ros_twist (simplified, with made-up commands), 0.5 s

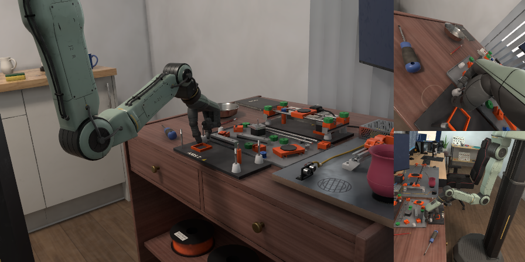R 534 171 34, 1 -1 -100, 95 33 1, 15, tips 20 32 149, 20 79 150, 8 53 94, -13 49 79. Base. Camera -92 -809 412, 50 81 -30, 84 -54 -6

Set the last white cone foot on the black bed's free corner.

twist: {linear: {x: 0.000, y: 0.000, z: 0.066}, angular: {x: 0.00, y: 0.00, z: 0.00}}
gripper: {position: 0.015}
thumb: {thumb_x: 0.000, thumb_y: 0.000, thumb_z: 0.000}
index: {index_x: 0.000, index_y: 0.000, index_z: 0.000}
middle: {middle_x: 0.001, middle_y: -0.003, middle_z: -0.011}
ring: {ring_x: 0.000, ring_y: 0.000, ring_z: 0.000}
cmd_vel: {linear: {x: 0.000, y: 0.000}, angular: {z: 0.000}}
